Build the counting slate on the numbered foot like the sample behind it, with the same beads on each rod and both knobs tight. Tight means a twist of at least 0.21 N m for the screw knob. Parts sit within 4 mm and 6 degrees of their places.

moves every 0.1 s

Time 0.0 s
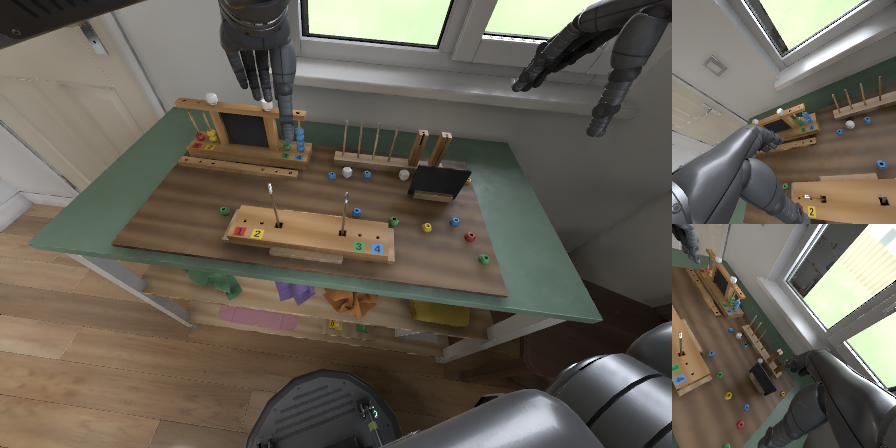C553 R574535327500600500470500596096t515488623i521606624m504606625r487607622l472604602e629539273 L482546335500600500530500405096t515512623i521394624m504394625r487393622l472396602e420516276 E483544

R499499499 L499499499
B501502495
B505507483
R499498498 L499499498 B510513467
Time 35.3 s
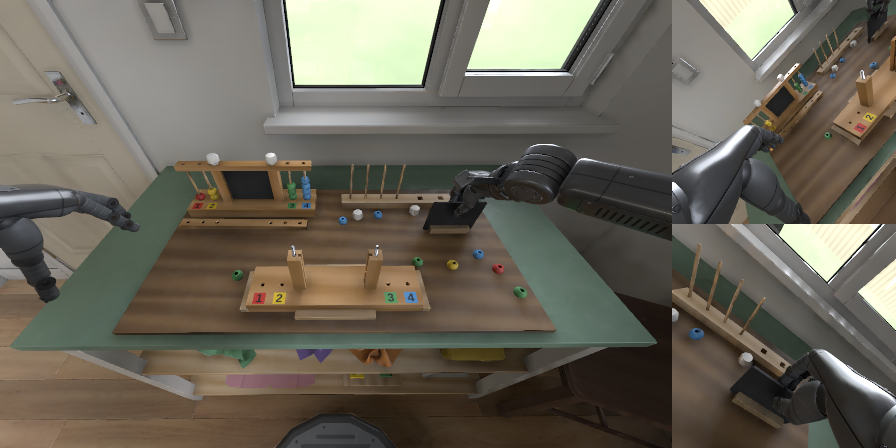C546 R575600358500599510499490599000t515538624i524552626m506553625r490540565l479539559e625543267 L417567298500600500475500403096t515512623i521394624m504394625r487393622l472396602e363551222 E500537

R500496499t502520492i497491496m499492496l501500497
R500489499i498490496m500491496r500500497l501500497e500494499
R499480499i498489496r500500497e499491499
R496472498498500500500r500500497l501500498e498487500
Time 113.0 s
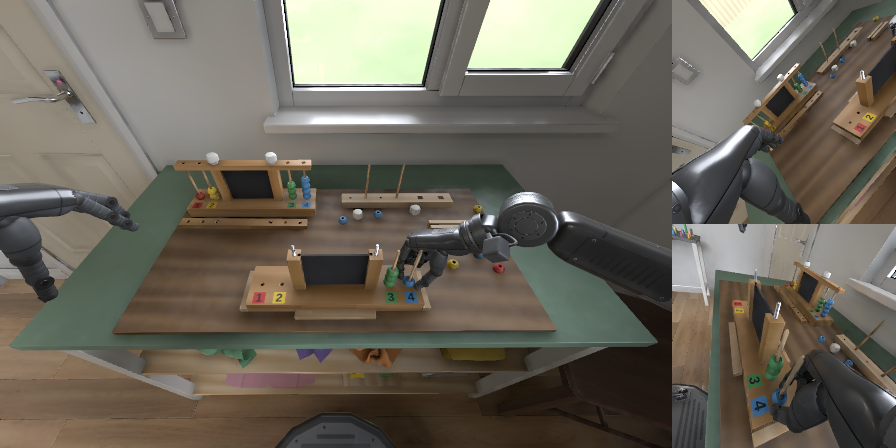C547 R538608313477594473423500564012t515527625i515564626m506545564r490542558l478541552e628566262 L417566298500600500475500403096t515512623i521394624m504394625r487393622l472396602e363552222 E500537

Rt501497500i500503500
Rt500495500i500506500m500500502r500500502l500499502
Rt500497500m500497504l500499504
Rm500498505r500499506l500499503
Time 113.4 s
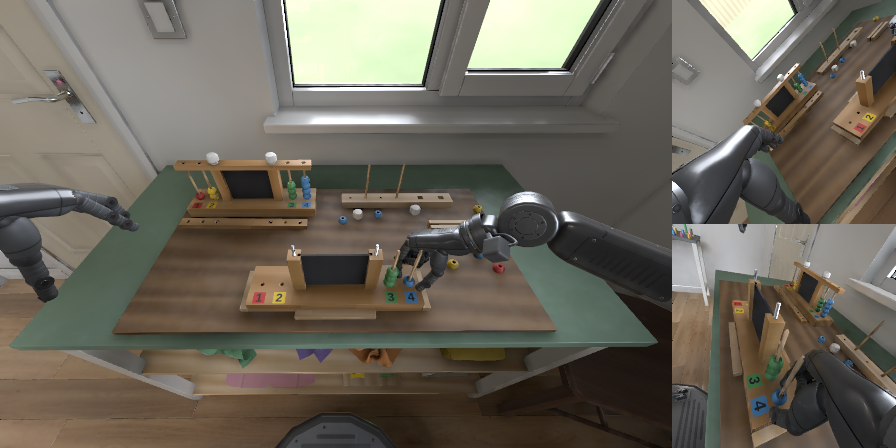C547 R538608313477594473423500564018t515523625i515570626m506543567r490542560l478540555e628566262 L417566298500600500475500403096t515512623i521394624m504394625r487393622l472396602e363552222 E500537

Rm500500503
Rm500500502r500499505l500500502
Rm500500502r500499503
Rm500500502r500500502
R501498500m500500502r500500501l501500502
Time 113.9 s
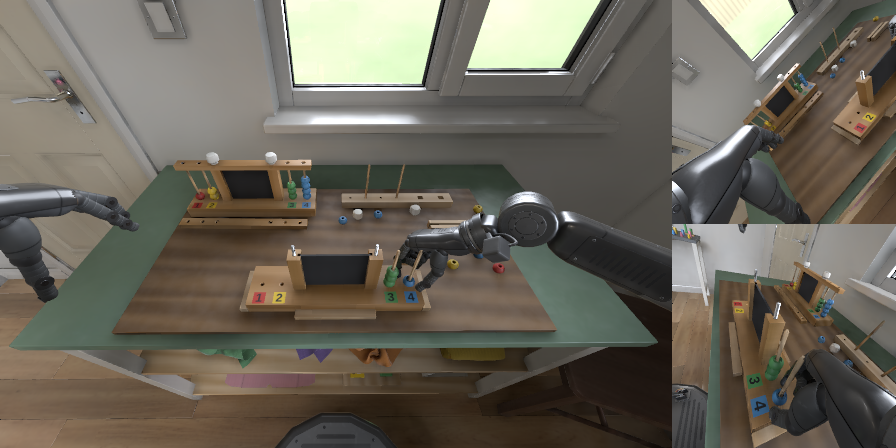C547 R538608313477594473423500564019t515523625i515571626m506543570r490540566l478540557e628566262 L417566298500600500475500403096t515512623i521394624m504394625r487393622l472396602e363552222 E500537

Rm500500502
Rm500500502
R503495502m500500502l500500501
R507488507l500499501
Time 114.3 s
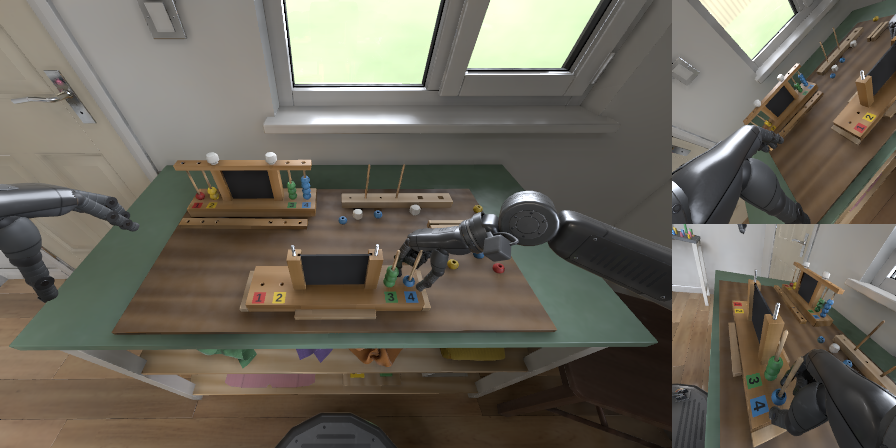C547 R539607313477594473423500564019t515523625i515571626m506543572r490540566l479540559e628566262 L417566298500600500475500403096t515512623i521394624m504394625r487393622l472396602e363552222 E500537

R515480515m500501502
R525474522
R535474524
R544478525
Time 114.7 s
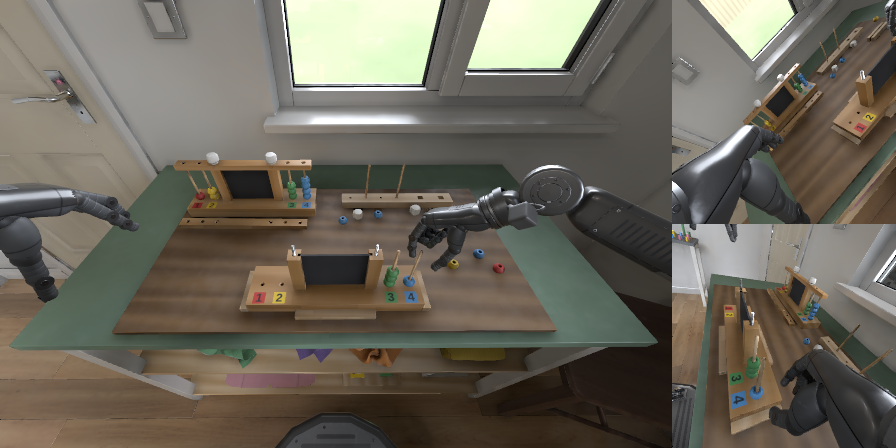C547 R547598321477594473423499564019t515523625i515571626m506543574r490540566l479539560e629563262 L417566298500600500475500403096t515512623i521394624m504394625r487393622l472396602e363552222 E500537

R550485523
R554491522
R556498520e503496495
R556504519e501497499
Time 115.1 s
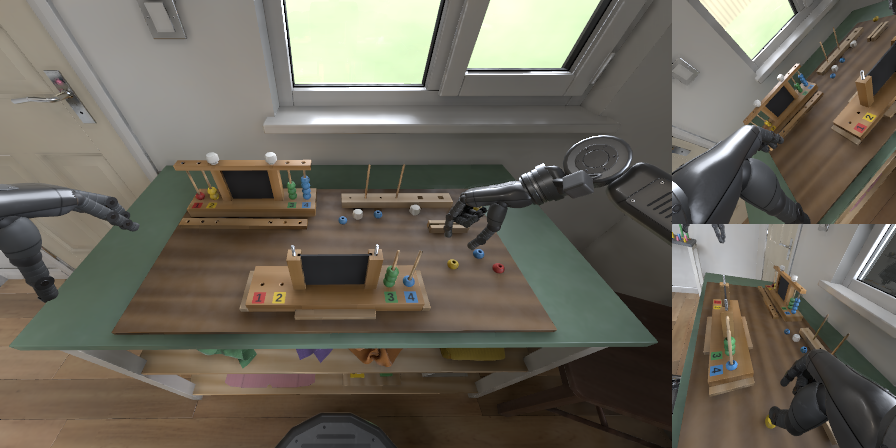C547 R568594330477593473423499564019t515523625i515571626m506543574r490540566l479539560e630562260 L417566298500600500475500403096t515512623i521394624m504394625r487393622l472396602e363552222 E500537

R552513516
R544523513
R530529508
R515528504
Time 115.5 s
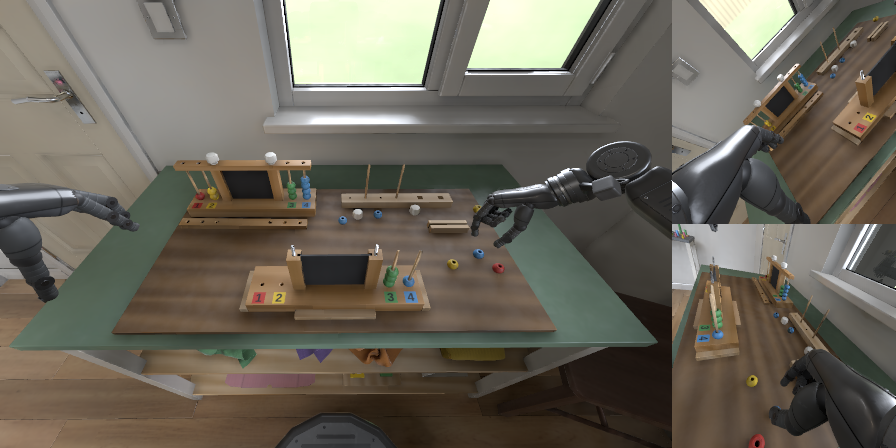C547 R585602336477593473423499564019t515523625i515571626m506543574r490540566l479539560e629564260 L417566298500600500475500403096t515512623i521394624m504394625r487393622l472396602e363552222 E500537

R505521501
R501510500
hold
hold
R499499499
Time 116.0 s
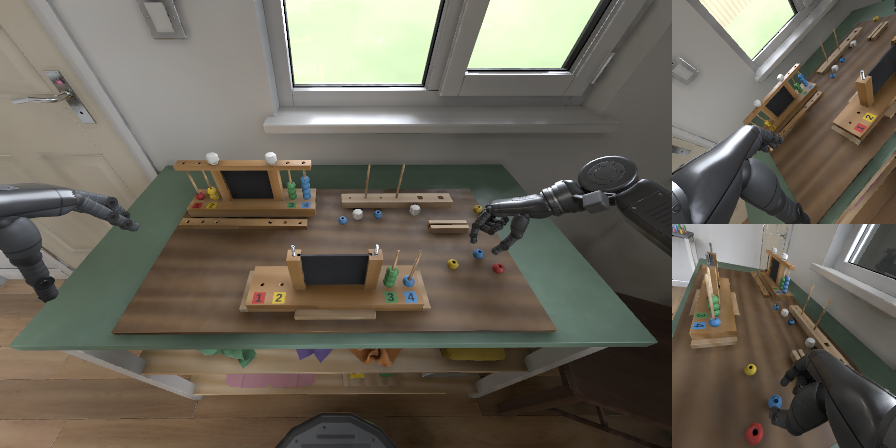C547 R587608336477594473423499564019t515523625i515571626m506543574r490540566l479539560e629565260 L417566298500600500475500403096t515512623i521394624m504394625r487393622l472396602e363552222 E500537

hold
R500504499499500500500
R500511499
R499516499
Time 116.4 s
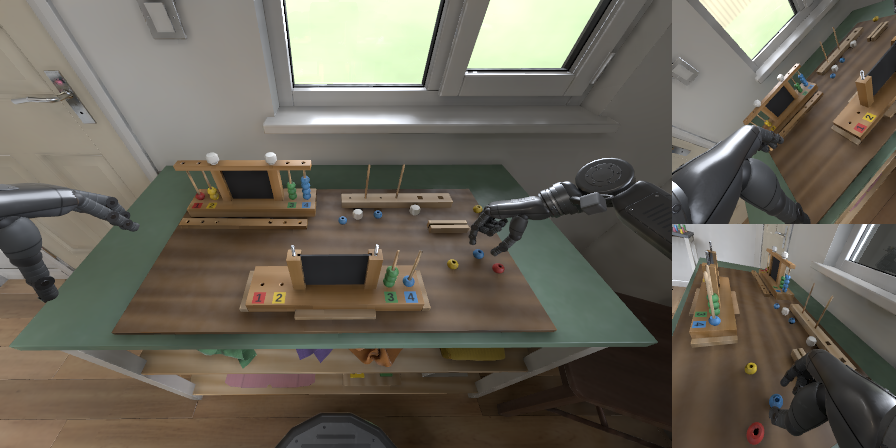C547 R587610336477593472423500564019t515523625i515571626m506543574r490540566l479539560e629566260 L417566298500600500475500403096t515512623i521394624m504394625r487393622l472396602e363552222 E500537

R499516499
R500512499
R500507499
R500502500
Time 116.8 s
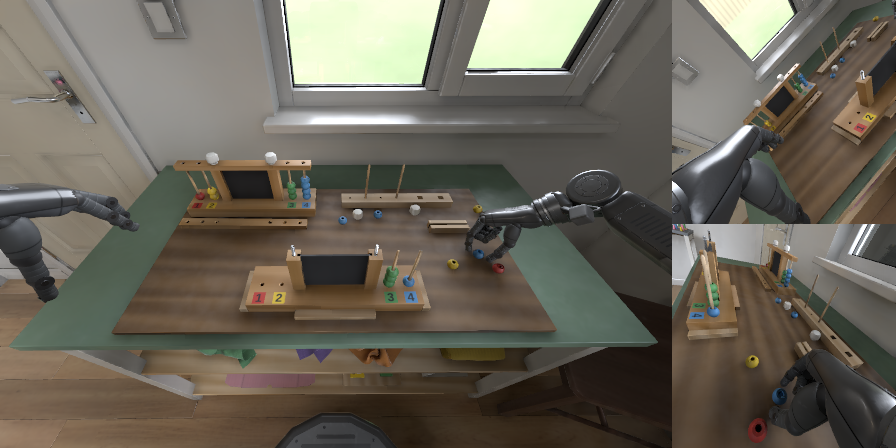C547 R587615336477593472423500564019t515523625i515571626m506543574r490540566l479539560e628568260 L417566298500600500475500403096t515512623i521394624m504394625r487393622l472396602e363552222 E500537

hold
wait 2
Rt500506500i500493500
hold
Rt500506500i500493500
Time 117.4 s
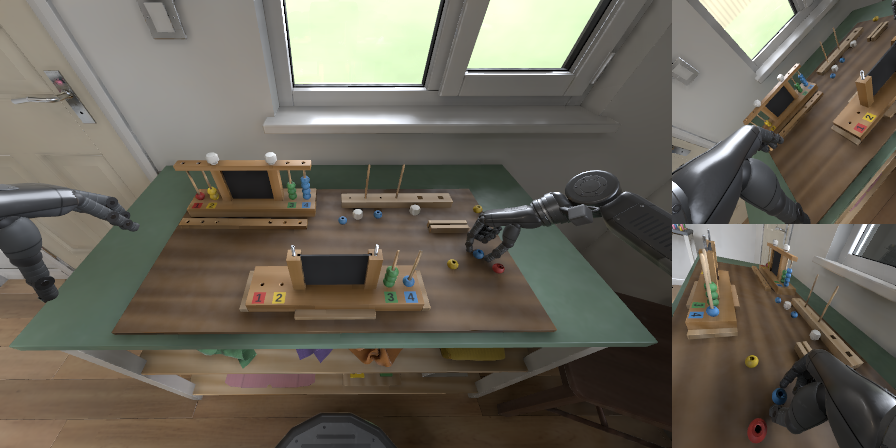C547 R587615336477593472423500564013t516527625i515566626m506543574r490540566l479539560e628568260 L417566298500600500475500403096t515512623i521394624m504394625r487393622l472396602e363552222 E500537

Rt500506499i501493499
Rt500506500i501493500
Rt500504499i501495499
Rt500508497i501491497m500500497r500500497l500501498
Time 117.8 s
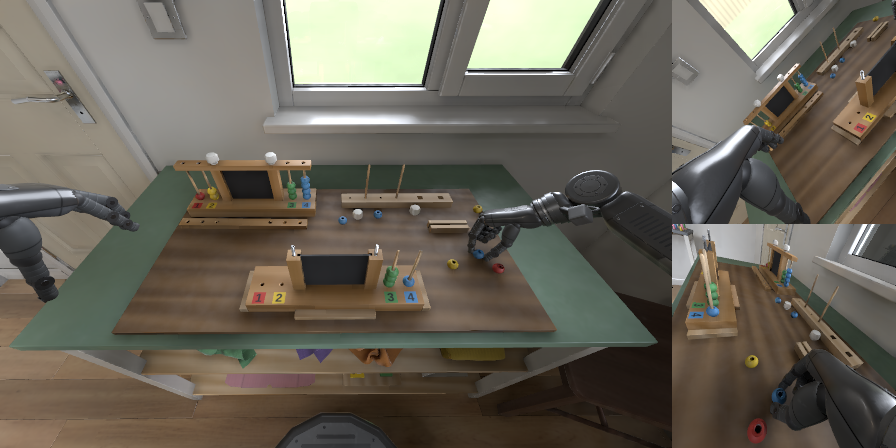C547 R587615336477593472423500564009t516529625i516563627m506544574r490540566l479539560e628568260 L417566298500600500475500403096t515512623i521394624m504394625r487393622l472396602e363552222 E500537

Rt500508497l501500497
Rt500511497i501490497m500500497
Rm500500497r500500497l501501497
hold
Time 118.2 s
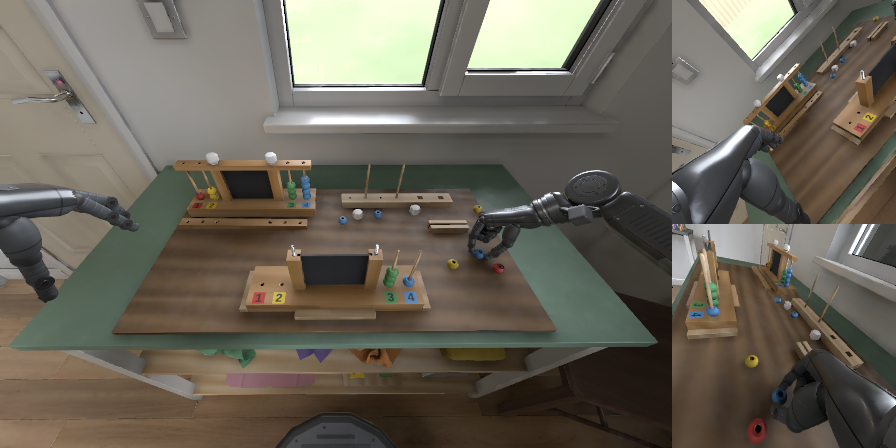C547 R587615336477593472423500564009t515529624i515562626m506544571r490540563l479539556e628568260 L417566298500600500475500403096t515512623i521394624m504394625r487393622l472396602e363552222 E500537

Rt501510498m500500497r500500497l500500498
Rm500500497r500500497l500500498
hold
Rm500500497r499501498l500501498
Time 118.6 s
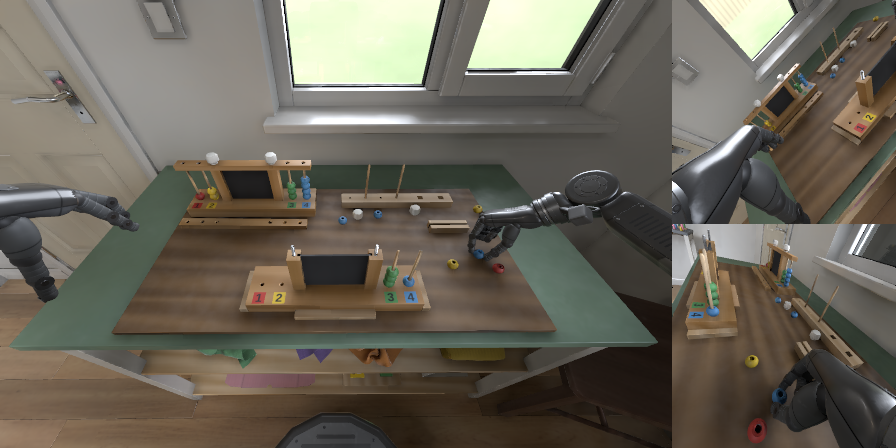C547 R587615336477593472423500564009t515529625i515562626m506544567r491540559l479540553e628568260 L417566298500600500475500403096t515512623i521394624m504394625r487393622l472396602e363552222 E500537

hold
R500494499
R500485499m500501498r500501499l500501499
R495472497
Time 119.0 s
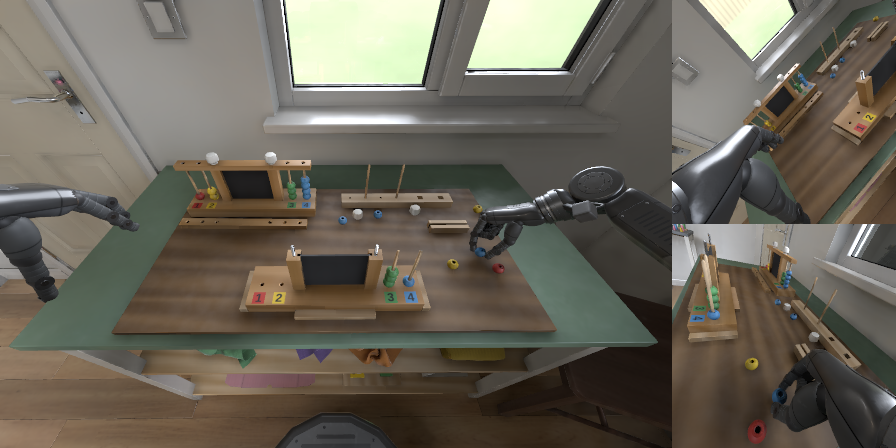C547 R587613336477593472423500564009t515529625i515562626m507544565r490541558l478541552e629567260 L417566298500600500475500403096t515512623i521394624m504394625r487393622l472396602e363552222 E500537

R488462494e504485497
R478456489
R469454485
R462456482
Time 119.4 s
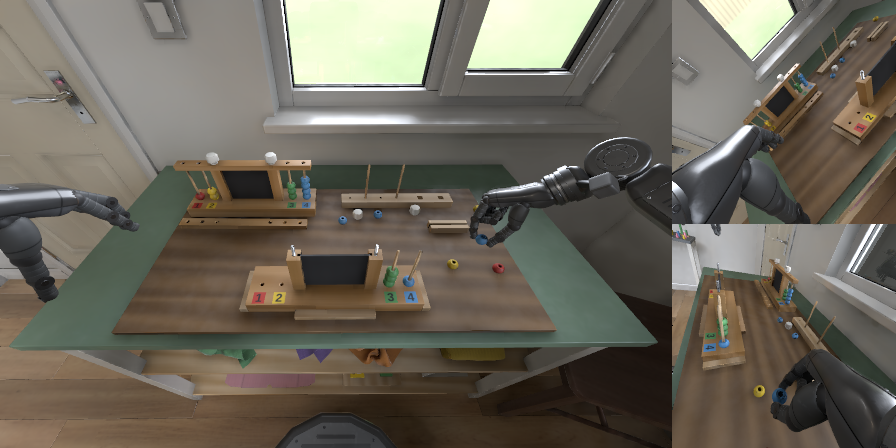C547 R577595332477593472423500564009t515529625i515562626m507545564r490542557l478542552e630562258 L417566298500600500475500403096t515512623i521394624m504394625r487393622l472396602e363552222 E500537

R459458480
R457461479
R455463478
R453466477
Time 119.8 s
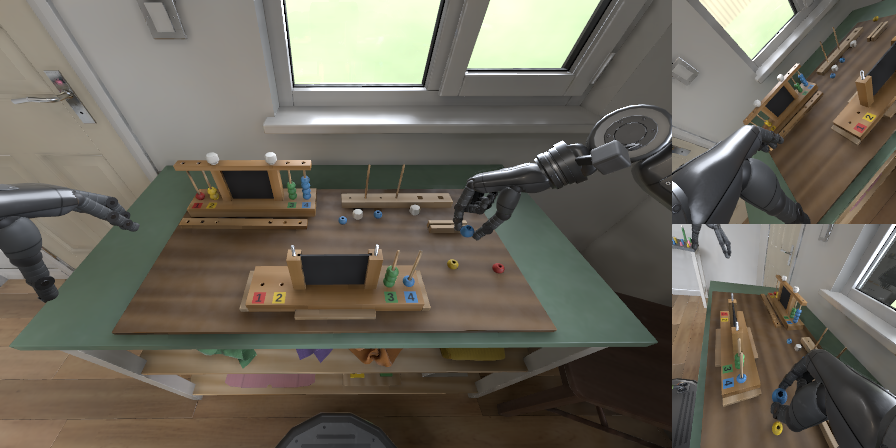C547 R560580323477593472423500564009t515529625i515562626m507545564r490542557l478542552e630558259 L417566298500600500475500403096t515512623i521394624m504394625r487393622l472396602e363552222 E500537

R452469477e494490513
R452477477e493490514
R455488478e492493514
R465501482e494498510
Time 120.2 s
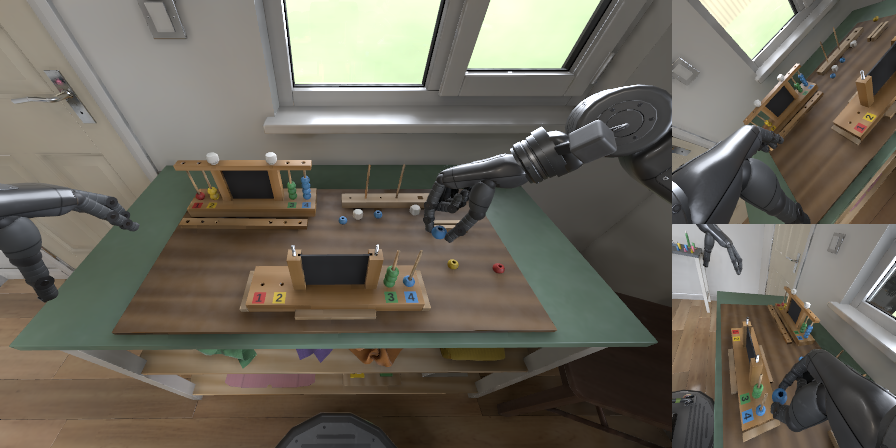C547 R544573315478593472423500564009t515529625i515562626m507545564r490542557l478542552e628555265 L417566298500600500475500403096t515512623i521394624m504394625r487393622l472396602e363552222 E500537

R480514490
R494516496
R500509499
R501502500
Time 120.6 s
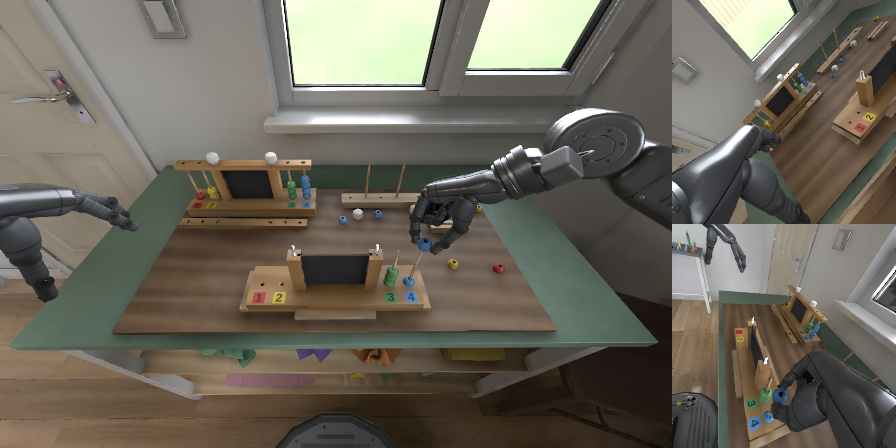C547 R538578313477593472423500564009t515529625i515562626m507545564r490542557l478542552e627556265 L417566298500600500475500403096t515512623i521394624m504394625r487393622l472396602e363552222 E500537

hold
hold
R500502500501500501500
R501505500502500502500
R501507500
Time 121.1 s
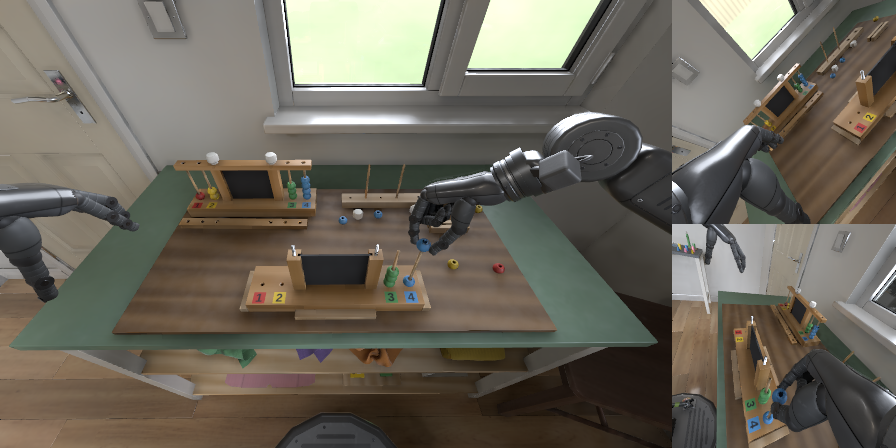C547 R538578313476593473423499564009t515529625i515562626m507545564r490542557l478542552e627557265 L417566298500600500475500403096t515512623i521394624m504394625r487393622l472396602e363552222 E500537

R501509499
R500513499
R500519499
R500527500
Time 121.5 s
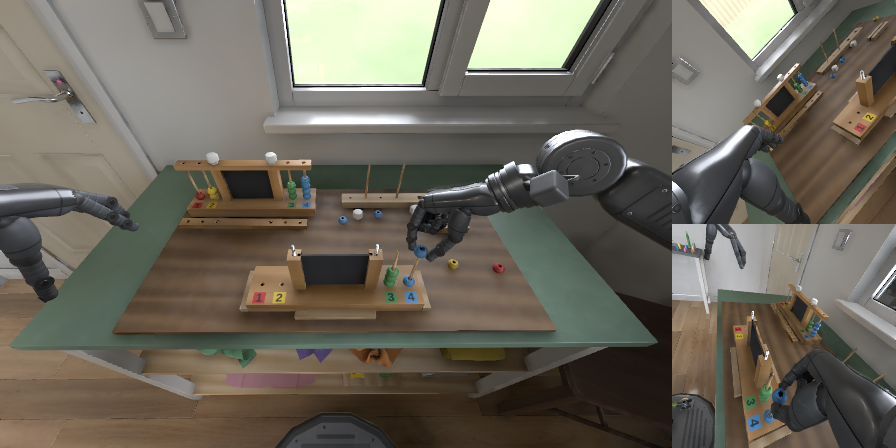C547 R538584313475593474423498564009t515529625i515562626m507545564r490542557l478542552e628559264 L417566298500600500475500403096t515512623i521394624m504394625r487393622l472396602e363552222 E500537

R501534499
R501537499
R501536499
R500528500
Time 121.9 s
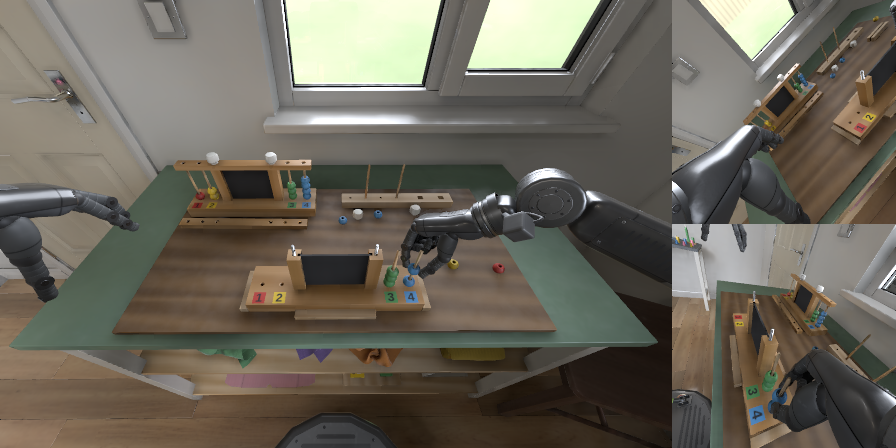C547 R538598313476593474423498564009t515529625i515562626m507545564r490542557l478542552e629564262 L417566298500600500475500403096t515512623i521394624m504394625r487393622l472396602e363552222 E500537

R500518500
R500508500
hold
hold
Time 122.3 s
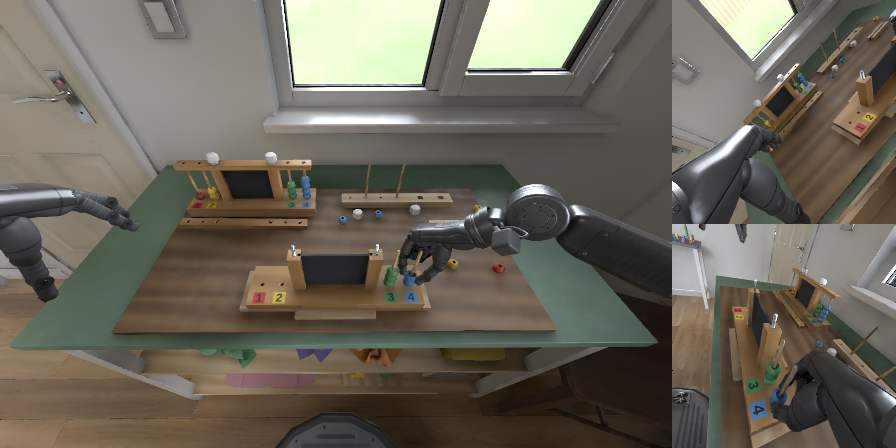C547 R538603313476593474423498564009t515529625i515562626m507545564r490542557l478542552e629565261 L417566298500600500475500403096t515512623i521394624m504394625r487393622l472396602e363552222 E500537

hold
Rt502508498i501492498
Rt500503500i500497500
Rt500499500i500501500
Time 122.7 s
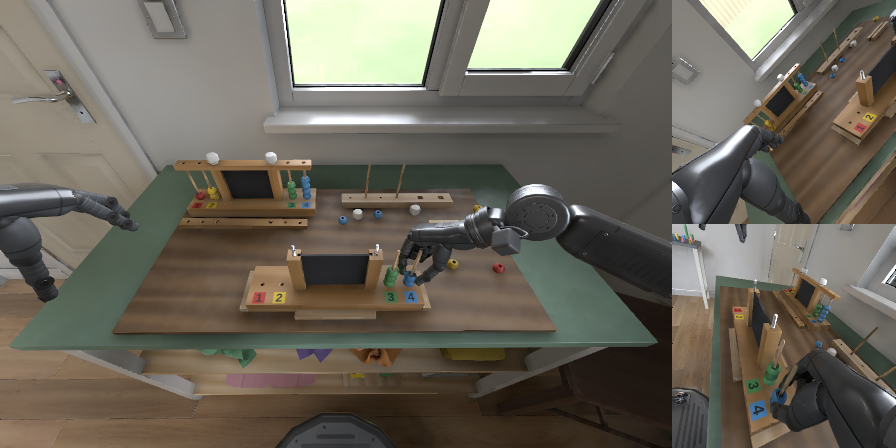C547 R538603313476593474423498564010t516529625i515563626m507545564r490542557l478542552e629565261 L417566298500600500475500403096t515512623i521394624m504394625r487393622l472396602e363552222 E500537

Rt499499500i500501500
Rt500498499i500502499
Rt500498500i500502500
Rt500495500i500506500m500500502r500500501l500499501
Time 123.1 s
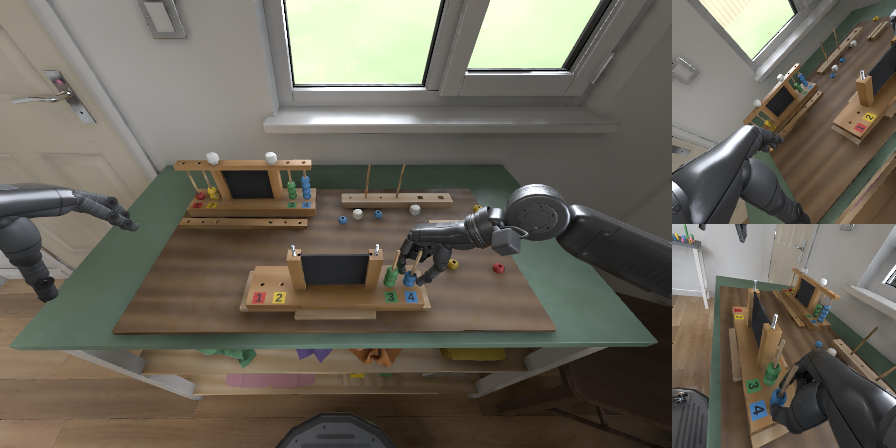C547 R538603313476593474423498564013t515527624i515564626m507545564r490542557l478542552e629565261 L417566298500600500475500403096t515512623i521394624m504394625r487393622l472396602e363552222 E500537

Rt500495500i500507500m500498504r500498503l501498503
Rt500497500i500505500m500499503r500499506l500499502
Rm500498505l501498503
Rm500500506r500500504l500499505
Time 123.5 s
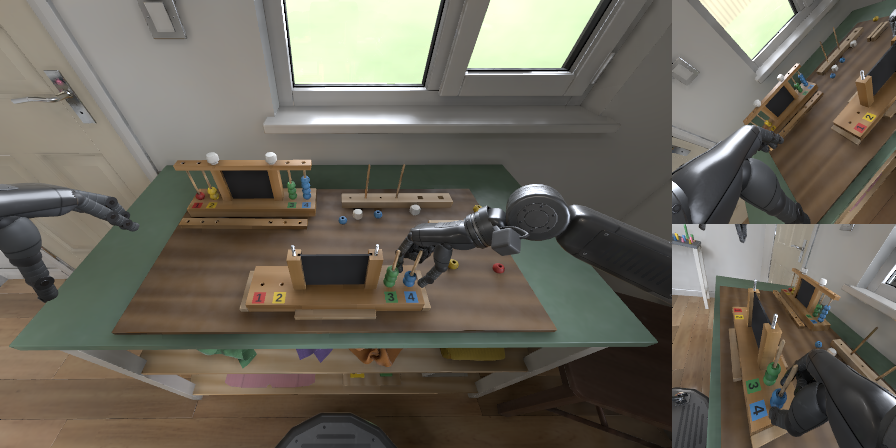C547 R538603313476593474423498564020t515523625i515571626m507543568r490540562l478540555e629565261 L417566298500600500475500403096t515512623i521394624m504394625r487393622l472396602e363552222 E500537

Rm500500506
Rm500500502r500500502
R500498499m500500502r500500502
hold
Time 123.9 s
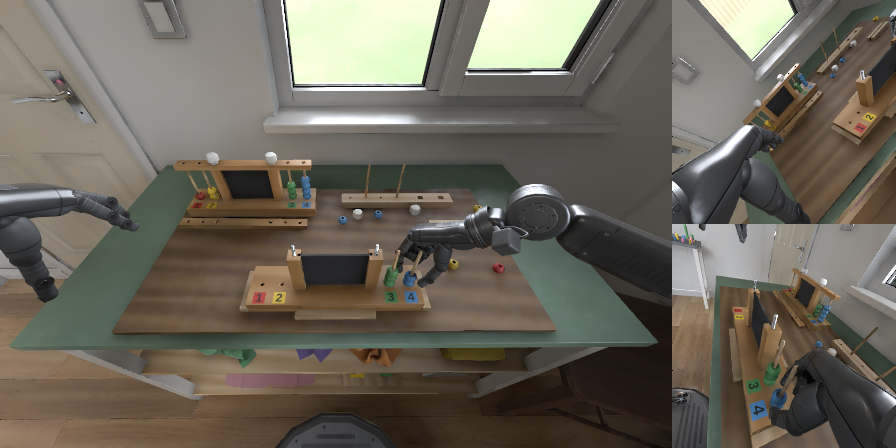C547 R538603313476593474423498564019t515523625i515571626m507543573r490540566l478539559e628565261 L417566298500600500475500403096t515512623i521394624m504394625r487393622l472396602e363552222 E500537

hold
R502497501
R506491505
R509484512e499492504
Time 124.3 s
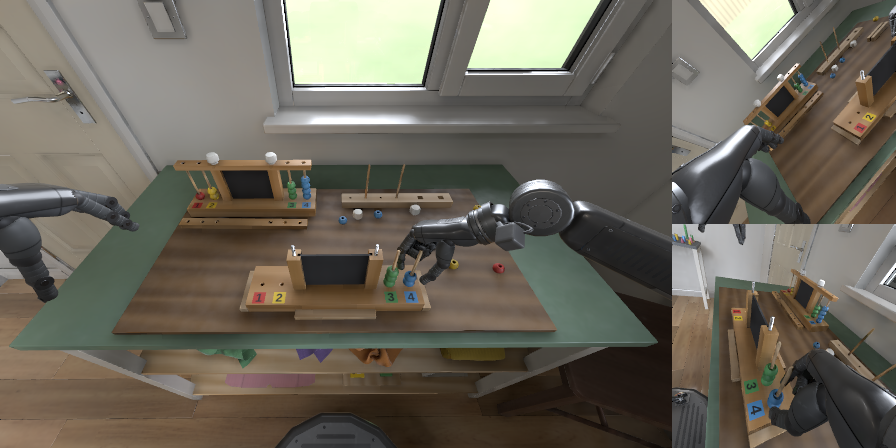C547 R539602314476593474423498564019t515523625i515571626m507543574r490540566l478539559e629565261 L417566298500600500475500403096t515512623i521394624m504394625r487393622l472396602e363552222 E500537

R508478523500502500500
R504475533500505500500
R491478541500507499500
R477485545500508499500
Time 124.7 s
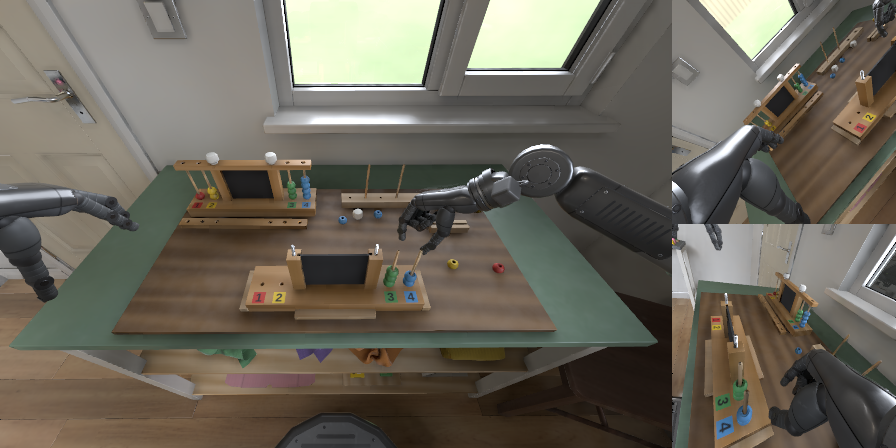C547 R538593328474593475427498569019t515523625i515571626m507543574r490540566l478539559e625562268 L417566298500600500475500403096t515512623i521394624m504394625r487393622l472396602e363552222 E500537

R467493547500509499500
R464498546500509500500e465497540
R462502544500509500500e463497537
R460505543500509500500e460498535
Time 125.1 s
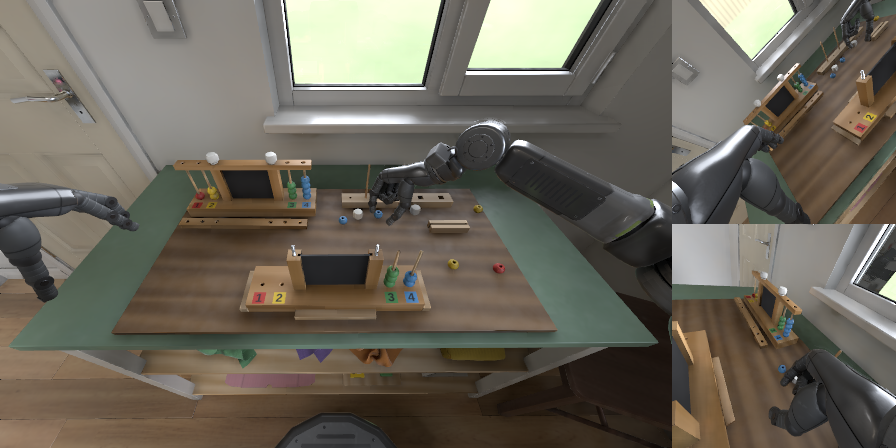C547 R524592346472593477436500577019t515523625i515571626m507543574r490540566l478539559e611561284 L417566297500600500475500403096t515512623i521394624m504394625r487393622l472396602e363552222 E500537

R460511540500509500500
R461516538500509500500
R466522533501509500500
R472527527501508499500
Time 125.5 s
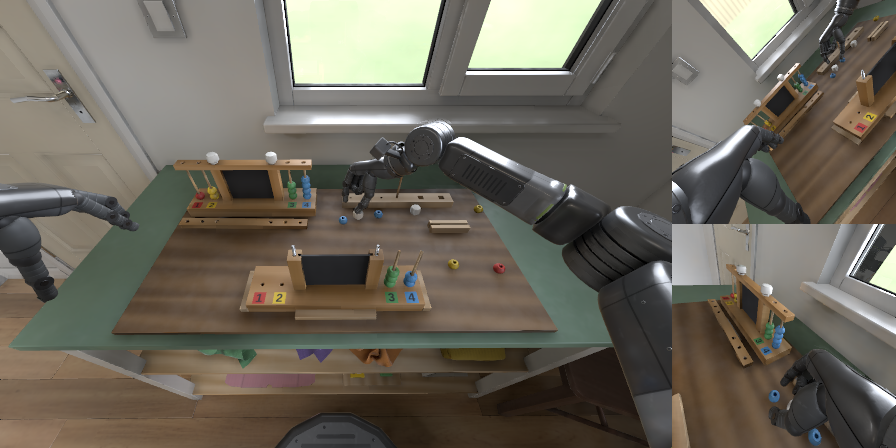C547 R509599361470593480445500584019t515523625i515571626m507543574r490540566l478539559e595563295 L417566297500600500475500403096t515512623i521394624m504394625r487393622l472396602e364551222 E500537

R483529516501506499500
R493526507501504500500
R500516501
R501506499
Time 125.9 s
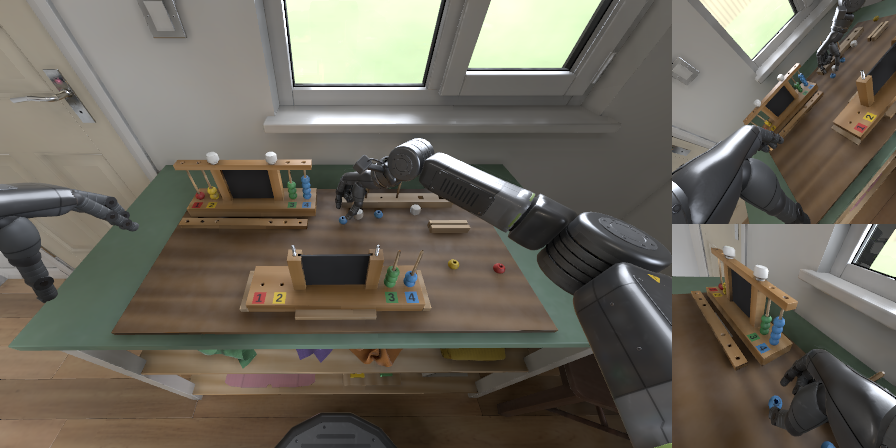C547 R506608364469593482449500586019t515523625i515571626m507543574r490540566l478539559e590567297 L418566297500600500475500403096t515512623i521394624m504394625r487393622l472396602e364551221 E500537

hold
hold
R500507499
R500515499
R501518498e499506499
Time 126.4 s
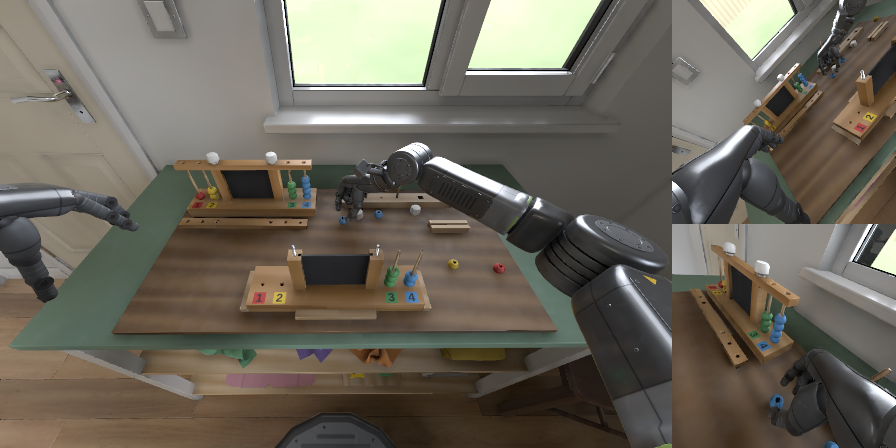C547 R506611364469594482449500586019t515523625i515571626m507543574r490540566l478539559e589569297 L418566297500600500475500403096t515512623i521394624m504394625r487393622l472396602e364552222 E500537

R501514499
R501508499
R501505499
hold
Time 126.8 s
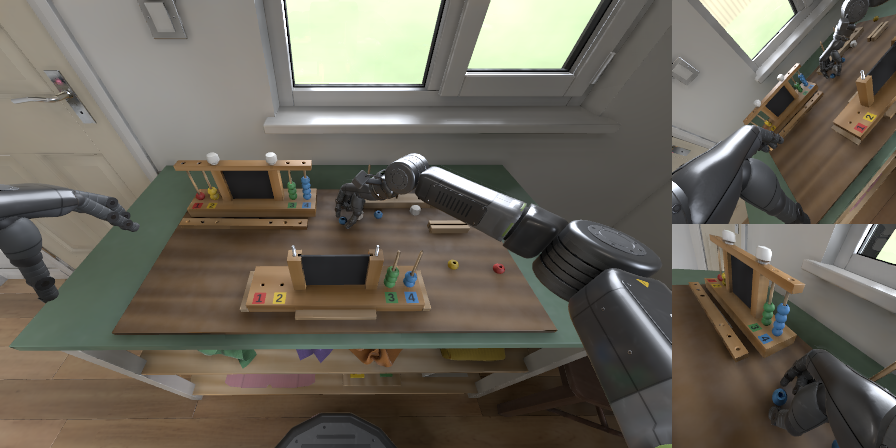C547 R506616364469593482449500586019t515523625i515571626m507543574r490540566l478539559e589570296 L418567297500600500475500403096t515512623i521394624m504394625r487393622l472396602e363552222 E500537

hold
Ri500499499
Rt499501499
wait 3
R501499498
hold
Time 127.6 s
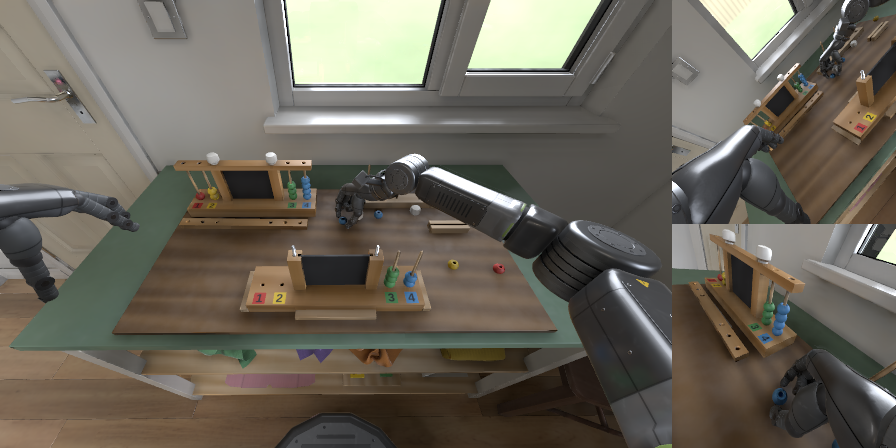C547 R506616364469593482449500586018t515524624i515570625m507543574r490540566l478539559e589570296 L418567297500600500475500403096t515512623i521394624m504394625r487393622l472396602e363552222 E500537

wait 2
Rt500503500i499497500
hold
Ri500496500
Rt500503500i500496500
Ri500496500
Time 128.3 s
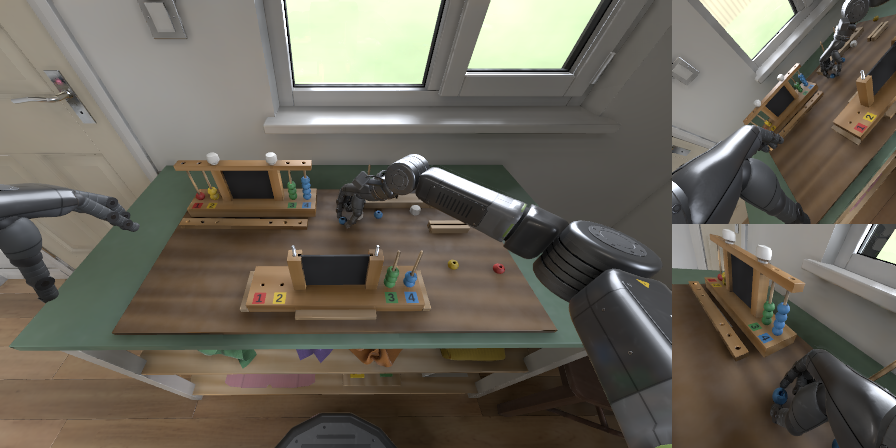C547 R506616364469593482449500586014t515526624i515567625m507543574r490540566l478539559e589571296 L418567297500600500475500403096t515512623i521394624m504394625r487393622l472396602e363552222 E500537

Ri500496500
Rt500503500i501495500
Rt500501500i500497499
Rt501506499i501494498m500500497r500500497l501501498
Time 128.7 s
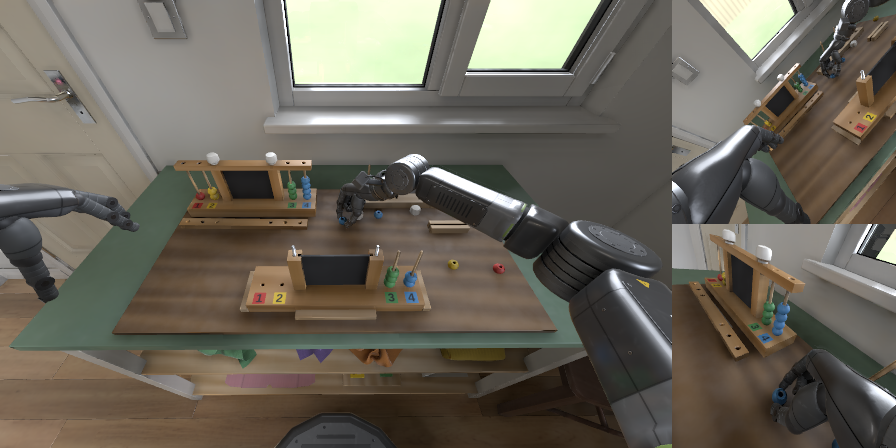C547 R506616364469593482449500586011t515528624i515564626m507543574r490540566l478539559e589570296 L418567297500600500475500403096t515512623i521394624m504394625r487393622l472396602e363552222 E500537

hold
R501494499t501508499i501494499m500500497r500500497l501501497
R501485499m500500497r500500497
R503474496m500500497r500500497l500500498
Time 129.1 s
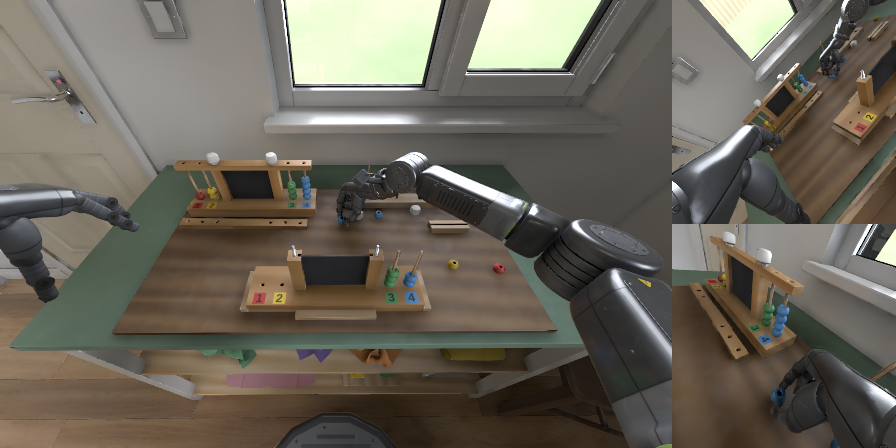C547 R506614364469593482449500586009t515529624i515563625m507543571r490540562l479540556e590570296 L418567297500600500475500403096t515512623i521394624m504394625r487393622l472396602e363552222 E500537

R507466489i501493498m500500497r500500497l500500498
R513460480t500506498m500500497r500500497l500500498
R519458472e529479488
R523459465m500500497r500501498l500501498
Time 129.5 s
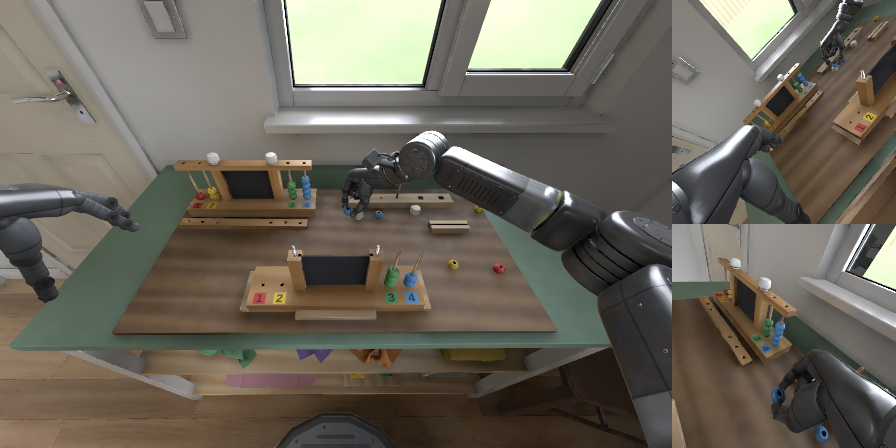C547 R510599357469594482449500586009t515529624i516562625m507543567r490540559l479540554e597563294 L418567297500600500475500403096t515512623i521394624m504394625r487393622l472396602e364552221 E500537

R525462462
R525464461
R526467460t501507499m500501499r499501499
R527468458
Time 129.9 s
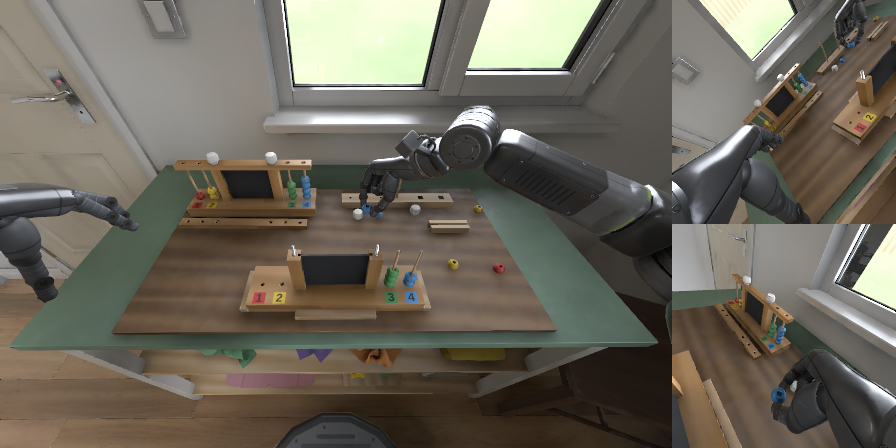C547 R518587344469594483450499586009t515529624i516562625m507543565r490541558l478541552e610557285 L417566297500600500475500403096t515512623i521394624m504394625r487393622l472396602e363552222 E500537

R528470457
R528473456e531488467
R529476455e530489464
R528483455e528493462
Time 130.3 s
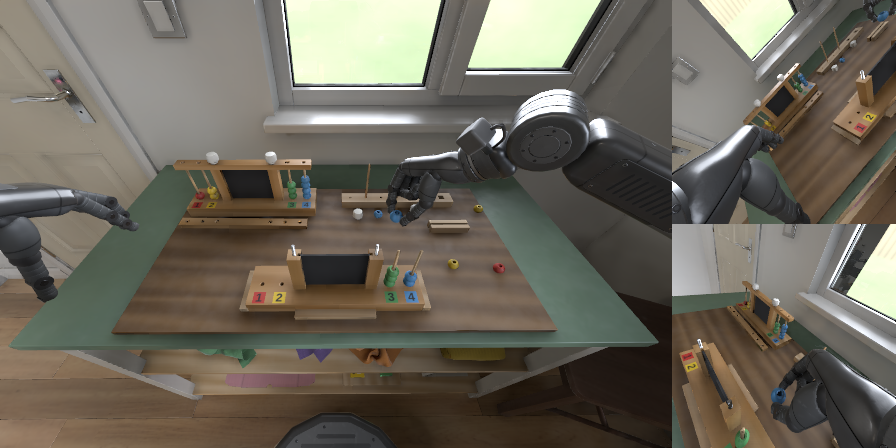C547 R531574325469594483450499586009t515529624i516562625m507544565r490542557l478541552e622552272 L417566297500600500475500403096t515512623i521394624m504394625r487393622l472396602e363552222 E500537

R526494459e524497462
R520505469
R511514483
R504515494
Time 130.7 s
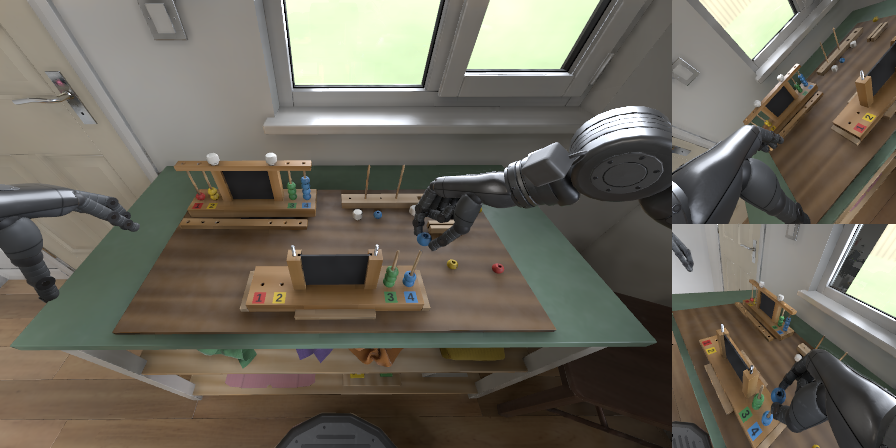C546 R538576313469594483450499586009t515529624i516562625m507544565r490542557l478541552e630553260 L417567298500600500475500403096t515512623i521394624m504394625r487393622l472396602e363552222 E500537

R501509499
hold
hold
Rt502507498r500501500
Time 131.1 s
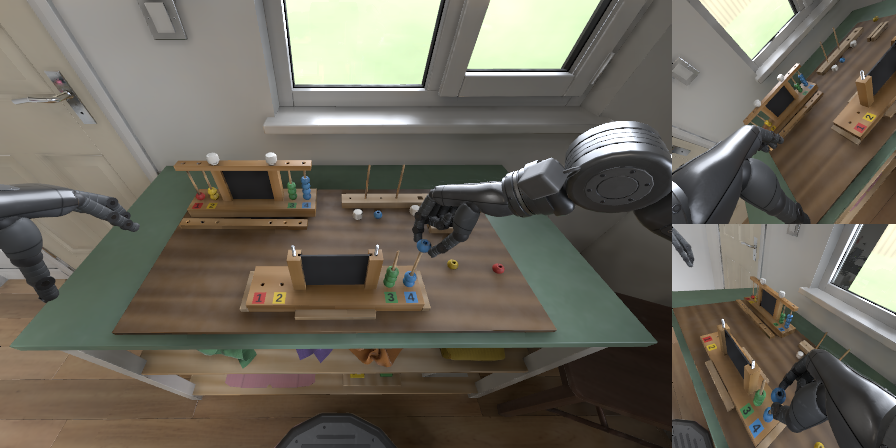C546 R539578313469593482449500586009t515529624i516562625m507544565r490542557l478541552e630553259 L417567298500600500475500403096t515512623i521394624m504394625r487393622l472396602e363552222 E500537

R500500500
R501500502
R502501503
R502502502
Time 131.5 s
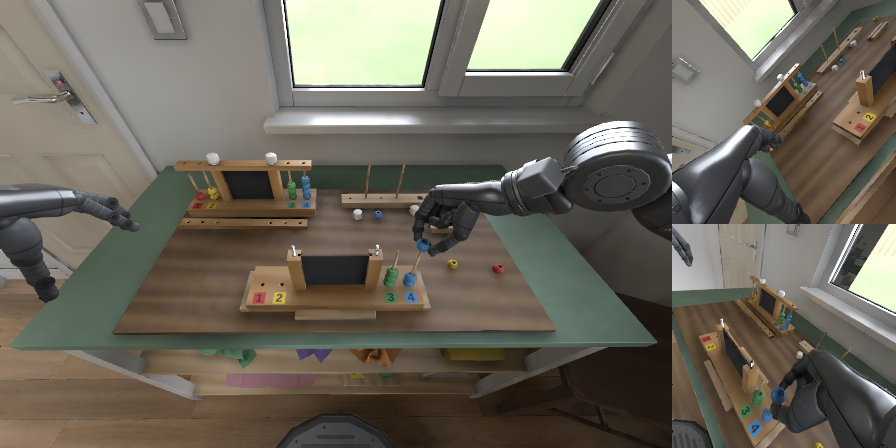C546 R539578313469593482449500586009t516529624i516562625m507544565r490542558l478541552e630553259 L417567298500600500475500403096t515512623i521394624m504394625r487393622l472396602e363552222 E500537

R502504500
R501506499
R501509499
R500513500
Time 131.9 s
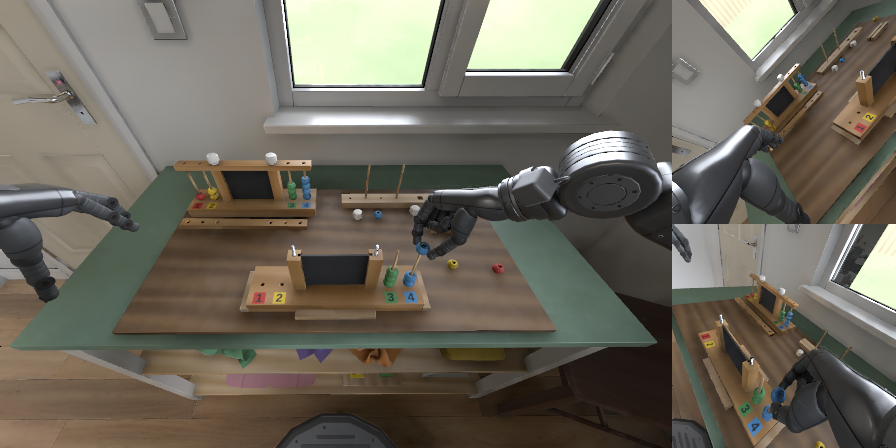C546 R539582313469593482449500586009t516529624i516562625m507544565r490542558l478541552e631554259 L417567298500600500475500403096t515512623i521394624m504394625r487393622l472396602e363552222 E500537

R500518500
R500522499
R500525499
R500527499
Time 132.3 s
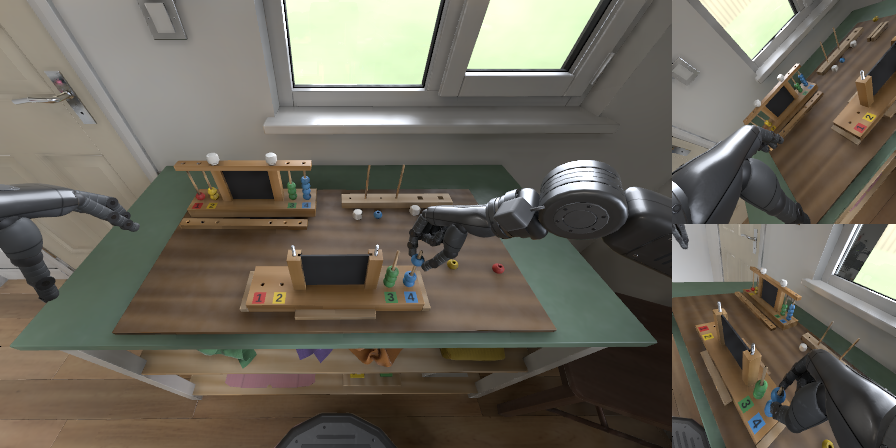C546 R539591313469593482449500586009t516529624i516562625m507544565r490542558l478541552e631557258 L417567298500600500475500403096t515512623i521394624m504394625r487393622l472396602e363552222 E500537

R500526500
R500521500
R500515499
R501507499
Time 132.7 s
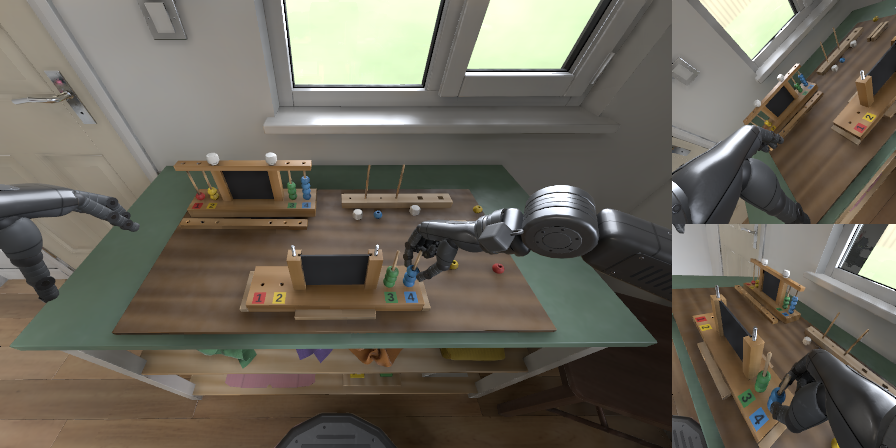C546 R539599313469593482449500586009t516529624i516562625m507544565r490542558l478541552e631560257 L417567298500600500475500403096t515512623i521394624m504394625r487393622l472396602e363552222 E500537

hold
hold
R500499500
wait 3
R500500501
hold
